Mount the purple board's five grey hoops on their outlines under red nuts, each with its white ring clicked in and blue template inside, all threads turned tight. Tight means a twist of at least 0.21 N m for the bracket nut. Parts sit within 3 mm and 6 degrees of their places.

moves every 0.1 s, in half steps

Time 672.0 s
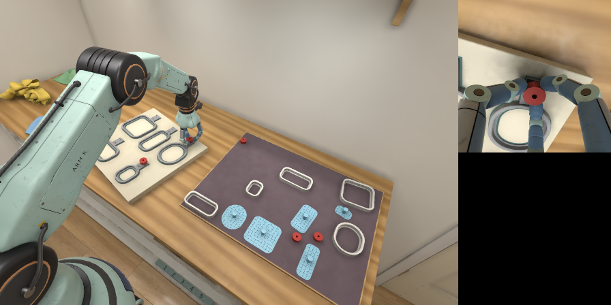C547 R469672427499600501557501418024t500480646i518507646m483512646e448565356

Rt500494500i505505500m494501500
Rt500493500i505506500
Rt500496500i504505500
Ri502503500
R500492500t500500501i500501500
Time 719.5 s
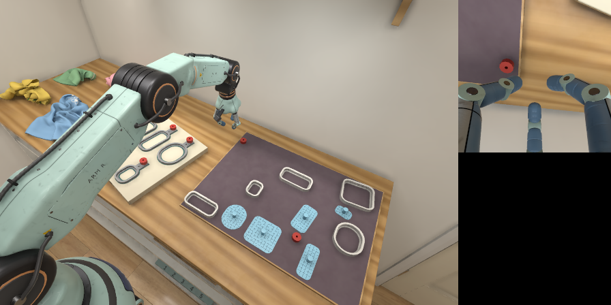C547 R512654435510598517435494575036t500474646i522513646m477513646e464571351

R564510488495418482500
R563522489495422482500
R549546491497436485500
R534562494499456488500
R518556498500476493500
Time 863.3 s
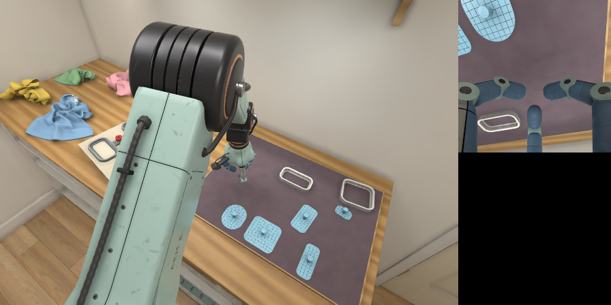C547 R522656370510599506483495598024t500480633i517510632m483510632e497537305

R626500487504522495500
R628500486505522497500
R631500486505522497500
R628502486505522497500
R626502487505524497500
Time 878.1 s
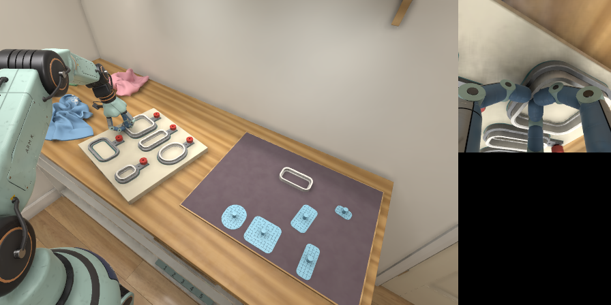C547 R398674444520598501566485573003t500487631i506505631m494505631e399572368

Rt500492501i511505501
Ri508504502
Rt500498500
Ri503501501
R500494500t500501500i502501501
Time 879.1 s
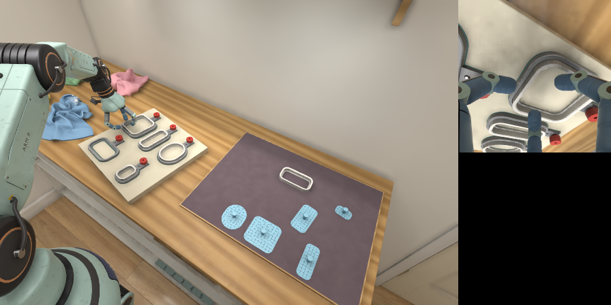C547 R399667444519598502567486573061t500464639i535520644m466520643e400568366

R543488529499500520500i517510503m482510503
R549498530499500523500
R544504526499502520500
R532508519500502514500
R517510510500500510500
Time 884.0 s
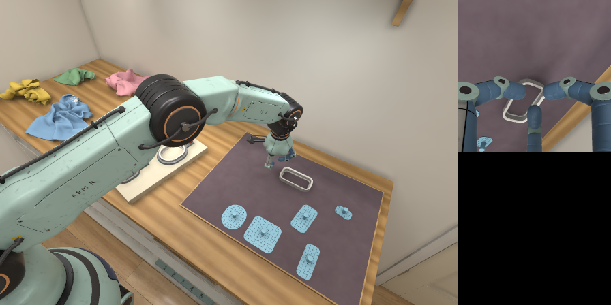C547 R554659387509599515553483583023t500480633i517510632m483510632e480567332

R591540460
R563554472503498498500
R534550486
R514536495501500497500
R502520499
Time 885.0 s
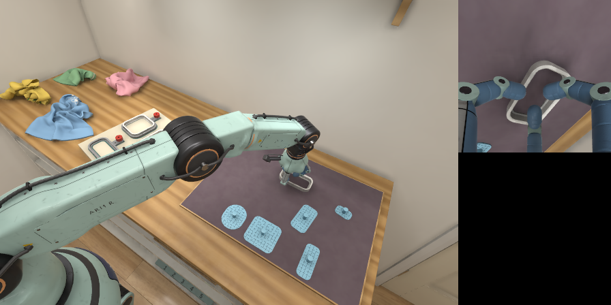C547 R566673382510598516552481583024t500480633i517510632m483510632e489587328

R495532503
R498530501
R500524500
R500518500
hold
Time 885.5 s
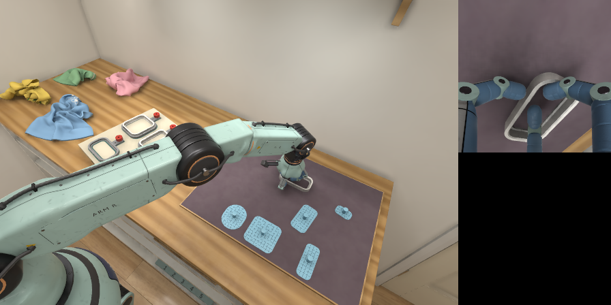C547 R565679382510598516552481583024t500480633i517510632m483510632e489592329

R500502500
Rt500506500i496498500m504498500
hold
Rt500506500i496498500m504498500
Rt500504500i496497500m504497500
Rt500504500i496497500m504497500
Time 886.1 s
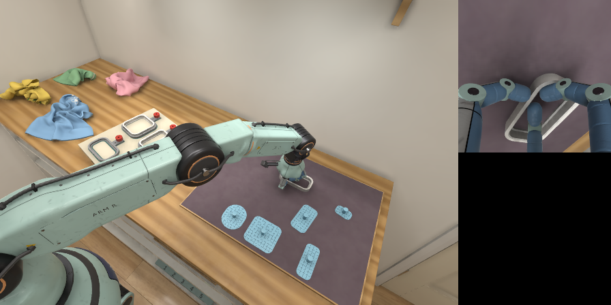C547 R565679382510598516552481583013t500487633i513508633m487508633e489592329

Rt500502500i496497500m504497500
Rt500499500i495497500m505498500
Ri495497500m505497500
Rt500499499i495497499m505497499
Ri495497499m505497499
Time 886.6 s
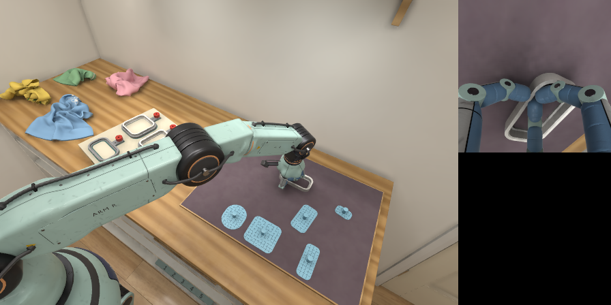C547 R566679382510598516552481583005t500486633i507505633m492505633e489592329

Rt500505497i495496496m505497496
Rt500512493i487492488m513492488
Rt500518487i480488478m520488478
Rt500519485i479487476m521487477
hold
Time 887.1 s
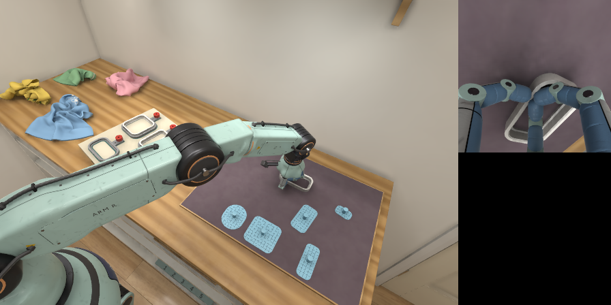C547 R565679382510598516552481583002t500487633i505505632m495505632e489592329

Ri479486477
hold
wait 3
R503502501
hold
hold
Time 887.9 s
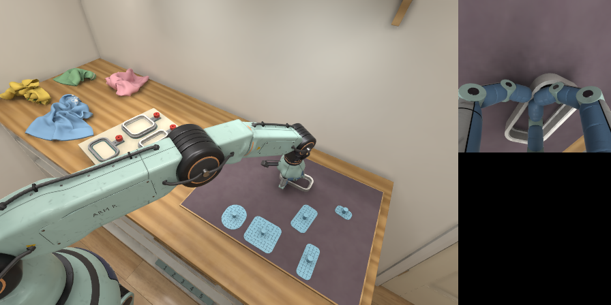C547 R566679382510598516552481583002t500487633i505505632m495505632e489592329

R500486500
R500466500
R498436501
R488418503
R452418508
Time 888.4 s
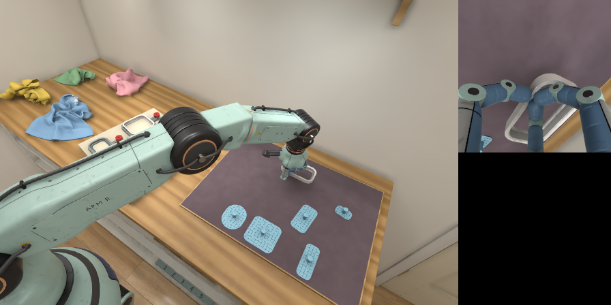C547 R563665383510598516552481583002t500487633i505505632m495505632e487582328

R414434512498502501500
R389458518
R380480519498502501500
R377494518499504503500
R377498518499504503500
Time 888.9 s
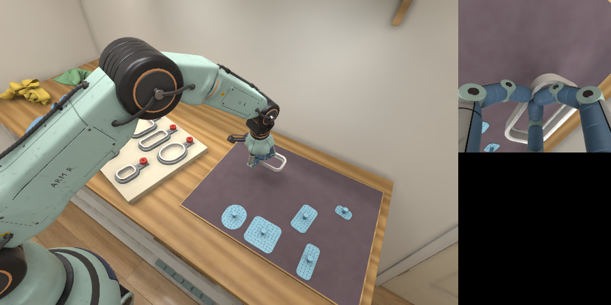C547 R532657388510598516555481582002t500487633i505505632m495505632e471551331

R375500519
R375498519497502502500
R377498518497504502500
R379500517499504503500
R377500518499504503500
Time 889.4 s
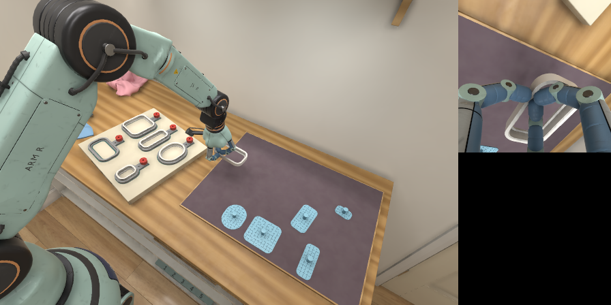C547 R498657393510598515557482580002t500487633i505505632m495505632e454538334

R375498519
R378500520498502501500
R377500518499504503500
R377500518
R377500518499502503500
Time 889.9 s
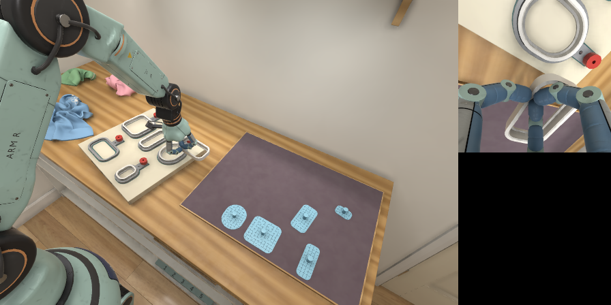C547 R464657398510599514560483578002t500487633i505505632m495505632e438531337

R375500519498502501500
R377500518497504502500
R377498518
R378500520499502503500
R377500518499504503500
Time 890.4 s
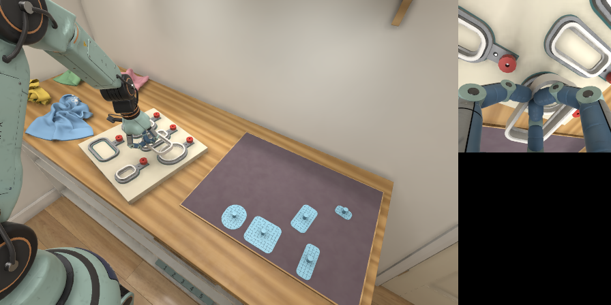C547 R430657404510599512562485577002t500487633i505505632m495505632e421529340

R377500518
R375500519499502503500
R378500520499504503500
R377502518
R379504517500502500500
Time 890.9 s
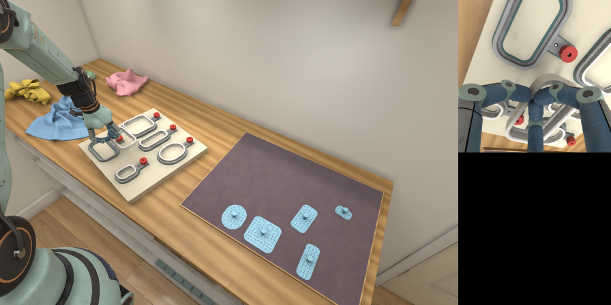C547 R396657409509599511565485575002t500487633i505505632m495505632e404532344

R380512519498504501500
R389524518
R420546511
R456560506501500502500
R485554503
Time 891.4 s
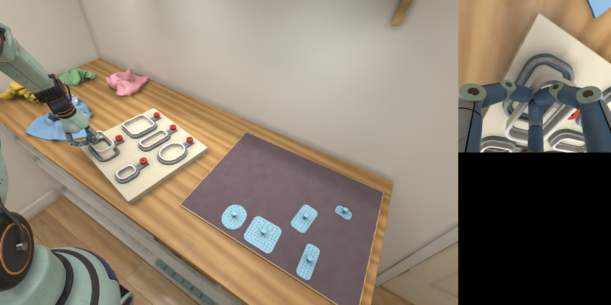C547 R374668413509599510566486574002t500487633i505505632m495505632e390542351

R498536501
R502518499
hold
hold
hold
R500500500
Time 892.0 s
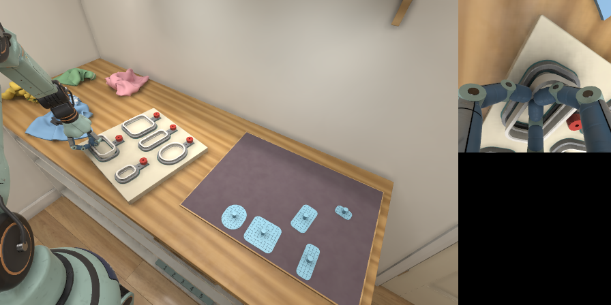C547 R374671413509599510566486574002t500487633i505505632m495505632e389545353

R498502501497500499500
R498508501
R500514500
R500514500
R500510500
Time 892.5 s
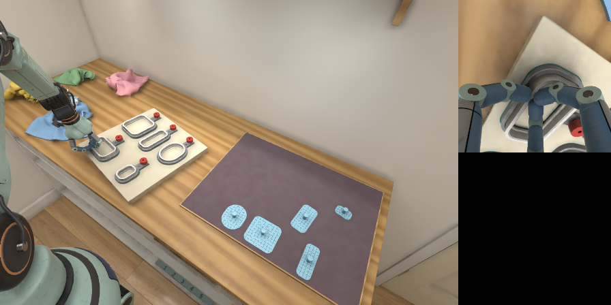C547 R374674413509599509566487574002t500487633i505505632m495505632e389547354

R500506500
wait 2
Rt500517487i482488480m518488481
Rt500508493i493494490m507494490
Rt500497499i507502498m493502499
Rt500493501i512505501m488505501
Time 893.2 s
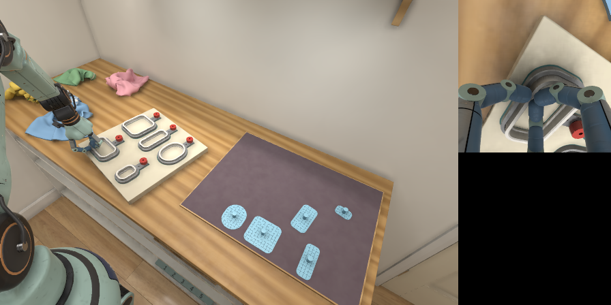C547 R374675413509599509566487574003t500487631i506505631m494505630e389548354

Rt500492501
hold
Rt500498500
Ri503501500
R501494502i503501500
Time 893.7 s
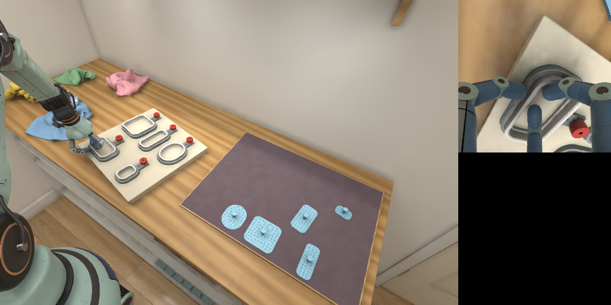C547 R374675413509599509566487574023t500480633i516509632m483510633e389548354

R501482502
R501472502t500489500i511506500m490506500
R503466501498502501500t500485505i518511511m481511511
R519470504493502504500t500482510
R547484509490500510500t500487510
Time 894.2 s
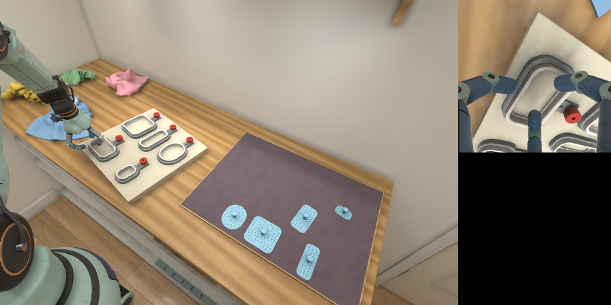C547 R376668413508599507567490574056t500466638i533519641m468518641e391544352

R555498513489500512500t500493506
R546508510490500510500
R528510505493500504500
hold
R502502499
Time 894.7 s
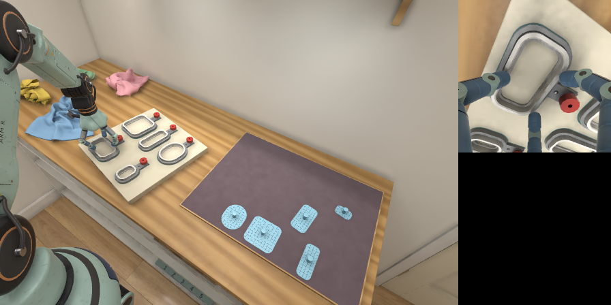C547 R385668415500600500567500574066t500459644i536521643m464521644e399546355

hold
hold
R500508500
R500514500
R500516500
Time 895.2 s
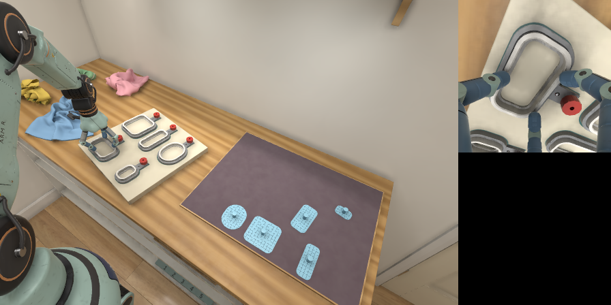C547 R385670415501600500567499574067t500459644i536521643m464521644e399546355

R500518500
R500524500
R500530500
hold
R498528501i500500501m501500501
hold
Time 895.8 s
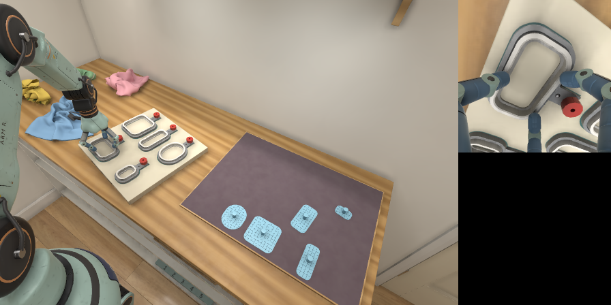C547 R385671415500600500567500574067t500459643i536521642m464521642e399547356

Ri500499502
R498526501500500500500m501500502
R498516501t500500502
R498504501i500499502
R498482501i500499502
R498462501
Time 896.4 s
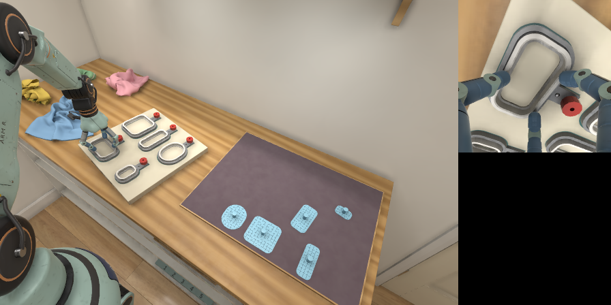C547 R385669415500600500567500574066t500459644i536520644m464521644e399546355

R500458500t500500499i500500499
R502468499m500500499
R500484500
hold
hold
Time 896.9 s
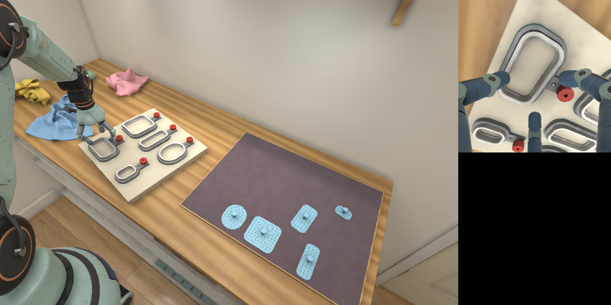C547 R385662415500600500567500574066t500459643i536520643m465521643e399542352

hold
Rt500498501i502501501m498501501
Rt500488504i510506504m490506504
Rt500474505i523513505m477513505
R500500500t500465502i527516503m473516503
Rt500474500i526515499m474515499
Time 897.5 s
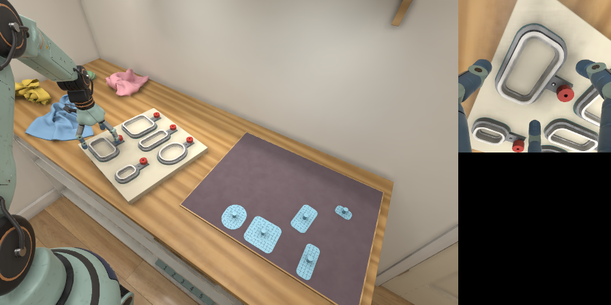C547 R385662415500600500567500574123t500429648i559534649m441535649e399542352

Rt500487499
Rt500492498
Rt500495499
Rt500497499
hold
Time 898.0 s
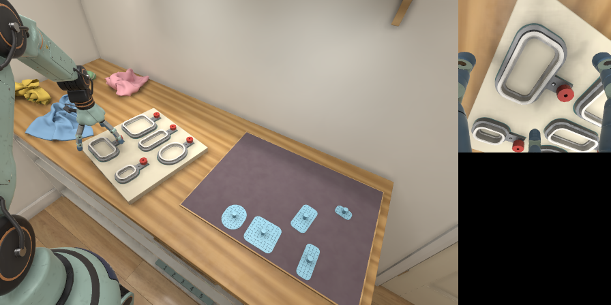C547 R385662415500600500567500574142t500417646i571541646m429541647e399542352

R506496498t500514500i489494500m510494500
R518486495500498500500t500513500
R538482491t500511500i490495500m510494500
R559486487500496500500t500507500i491495500m509495500
R576492480500494500500t500506500i490494500m510494500
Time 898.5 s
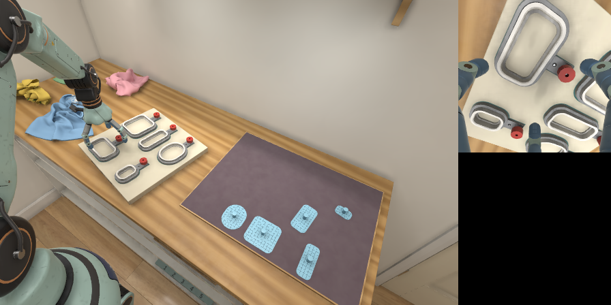C547 R395659412500600501565500576116t500433647i557533647m443533647e404538350

R585494479500494500500t500505500i490494500m510494500
R591496477499494498500t500505500i491494500m509494500
R594498475499494498500t500507500i490494500m510494500
R595498477500494500500t500508500i490494500m510494500
R597500475500494500500t500508500i490495500m510494500
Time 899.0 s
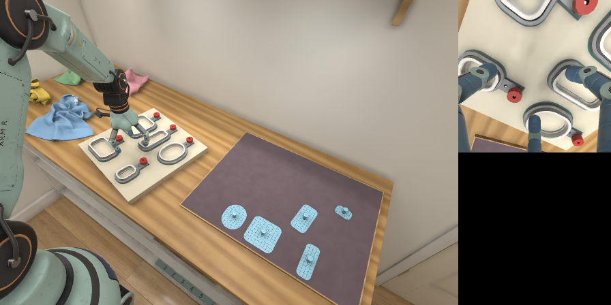C547 R421658405500600501560500580086t500443647i542524647m458524647e417534346

R596500474499492498500t500509500i490494500m510494500
R596500474499492498500t500509500i489494500m511494500
R595500472499494498500t500508500i489494500m511494500
R595500469499494498500t500511500i489494500m511494500
R595500465500494500500t500512500i489494500m511494500
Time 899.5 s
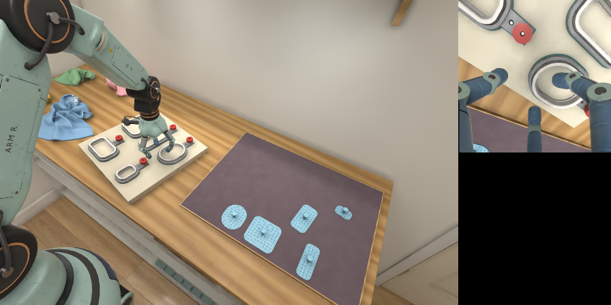C547 R447658397500600500555500584054t500457647i527516647m473516647e430532342

R593500463500494500500t500512500i493496500m510494500
R591500460499492498500t500513500i495497500m505497500
R590500458499492498500t500513500i496498500m504498500
R591500455499494498500t500503499i495497498m505497498
R587500453499494498500t500511495i483490492m516491492
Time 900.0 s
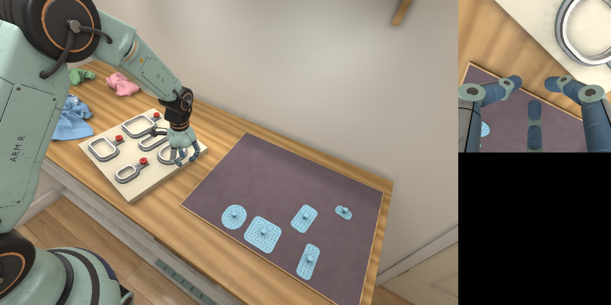C547 R472658385500600500549500587030t500473647i518511646m482510646e442532336

R584500450500494500500t500506498i494497497m505497497
R582500447500494500500t500516495i486492492m514492492
R582500442499492498500t500520491i481489486m519489486
R581500441499492498500t500497503i509505505m491505505
R579500439499494498500m487509507
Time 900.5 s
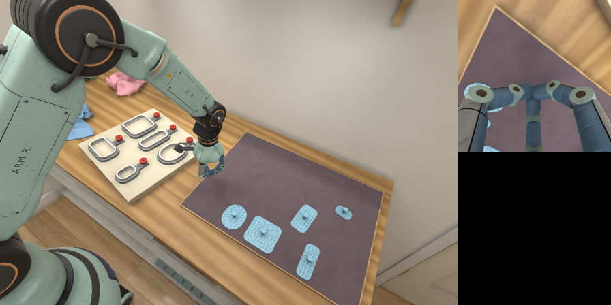C547 R495658370499600500543500590006t500486643i509504642m491504642e453532328

R576500437499494498500i513509507
R574500435500494500500
R573500433500494500500
R575500432499492498500
R572500432499492498500
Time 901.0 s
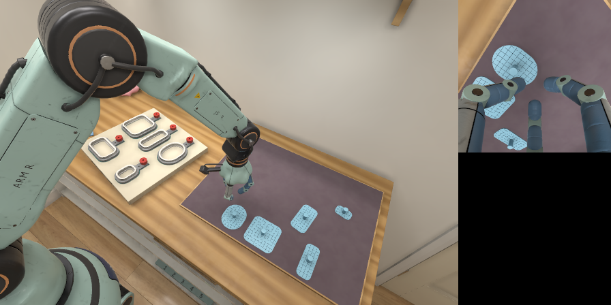C547 R516658351499600500537500593027t500478647i519511647m482511646e464534319

R572502432499494498500
R572506432499494498500
R568510437500494500500
R560516442500494500500
R551524451499496498500
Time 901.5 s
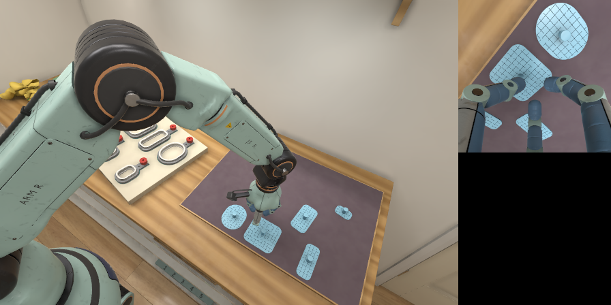C547 R534661333499600500531500595027t500478647i519511647m482511646e474539311

R539528461499496498500
R526528475
R514526488
R504518495
R502508499
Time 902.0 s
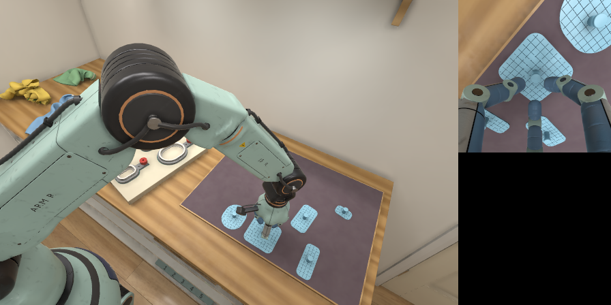C547 R539667329500600500530500595027t500478647i519511647m482511646e480545309

hold
hold
hold
R497514502500498500500
R494530502
R496538501
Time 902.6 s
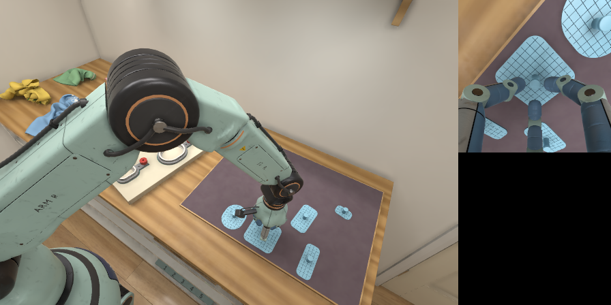C547 R538672329500600500529500596027t500478647i519511647m482511646e481547309

R498536501
R500528500
R500516500
R500508500
hold
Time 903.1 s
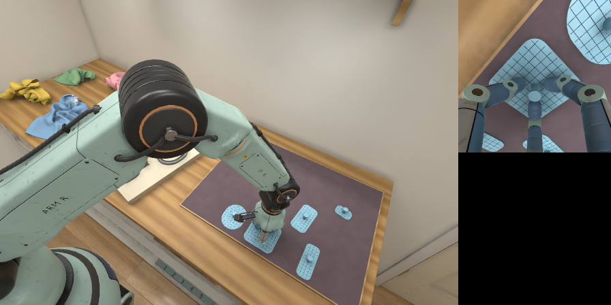C547 R538677329500600500529500596027t500478647i519511647m482511646e484550310

hold
Rt500506500i496498500m503498500
hold
Rt500506500i495498500m504498500
Rt500506500i495497500m504498500
Rt500506500i495497500m504498500
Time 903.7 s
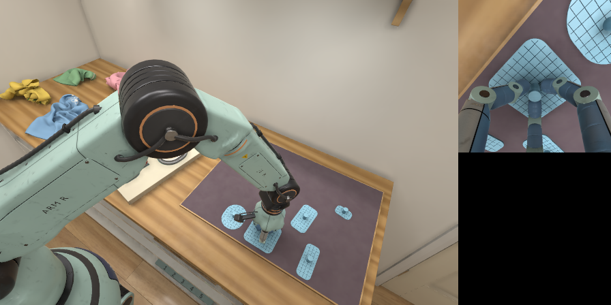C547 R538677329500600500529500596016t500485647i514509647m485509646e484550310

Rt500506500i495497500m504497500
Rt500506499i495497499m504497500
Rt500500499i499500499m502499500
Rt500509495i489494494m509494495
Rt500517490i480488486m519489487
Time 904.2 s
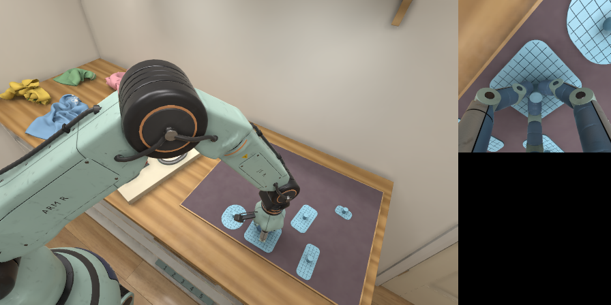C547 R538677329500600500529500596008t500490647i511507647m488507647e484550310

Rt500520488i477486483m522487484
Rt500515491i481489487m518490488
Rt500514492i482489488
hold
hold
R500482500
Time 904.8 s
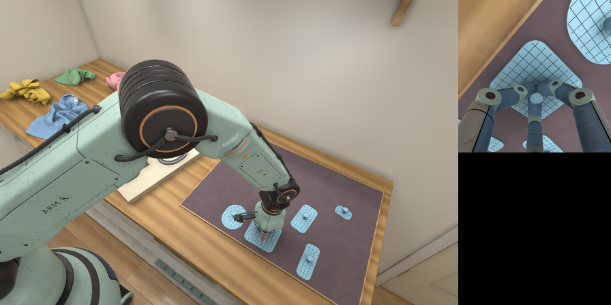C547 R538677329500600500529500596007t500491646i510506646m489507646e484550310

R500462500
R496434505
R486418515
R458424541500502500500t500515492i480488487m519489487
R428442565500504500500t500517490i478487484m521488485
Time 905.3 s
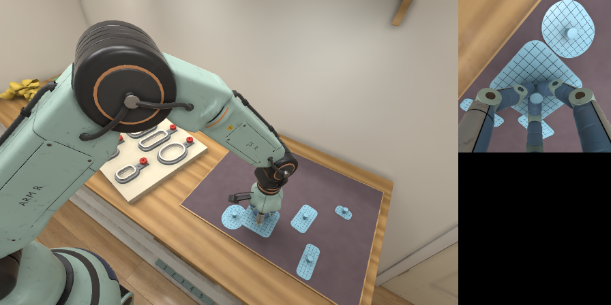C547 R532659335500600500530500595007t500491646i510506646m489507646e475539310

R412466581500504500500t500519489i476485482m524487483
R407486587500504500500t500520488i475485481m525486482
R407498587501504502500
R406500586501504502500
R404500587501504502500
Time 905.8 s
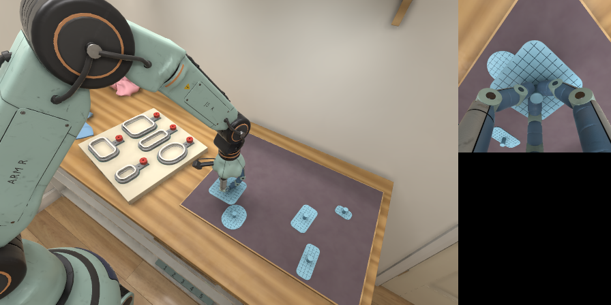C547 R506656359501600500534500594006t500491646i511506646m489507646e460532320

R404498587501504502500
R406500586501506502500
R405500588
R405500588501504502500
R404500587501504502500
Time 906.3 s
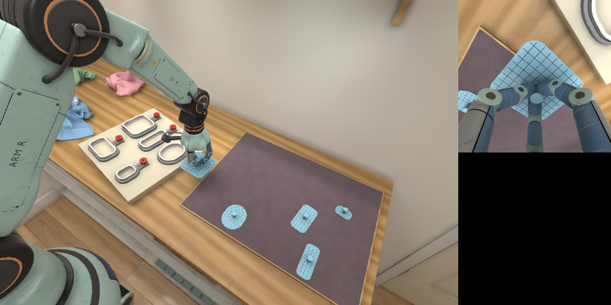C547 R480655383501600500538500592006t500491646i511506646m489507646e447531332

R406502586501504502500
R407500587503506501500
R407500587
R406500586501504502500
R406502586501504502500
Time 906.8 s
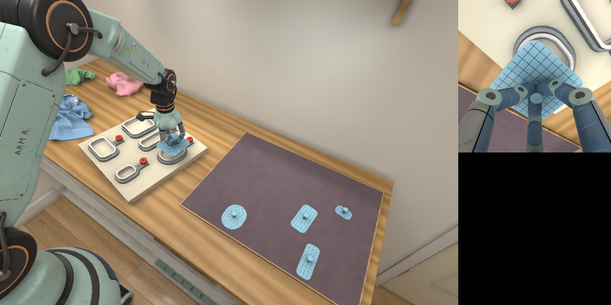C547 R454655407501600500542499591006t500491646i511506646m489507646e435536344

R407502587503504501500
R404502587503504501500
R404500587501504502500
R407500587501506502500
R405502588
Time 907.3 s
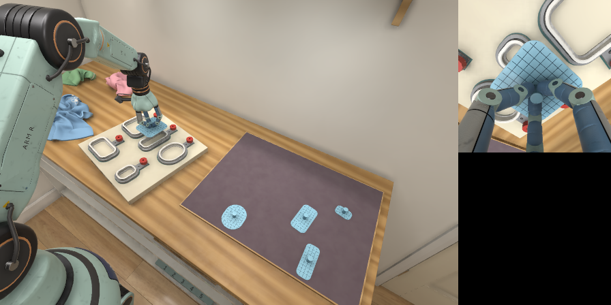C547 R428655432501600501547499589006t500491646i511506646m489507646e422547356

R404508587503504501500
R410518581503504501500
R430534564503504501500
R453548544
R477546523
